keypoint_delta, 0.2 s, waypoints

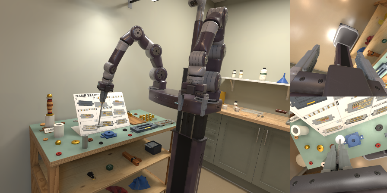R -265 244 1084, -21 97 14, 83 9 56, 9. L 222 170 708, 1 100 1, -81 0 59, 94. Base. Camera 1363, 2 18 98, 100 -10 0

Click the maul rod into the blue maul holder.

R528519507526504512513499500 L500500500499499500499499500 B500500500
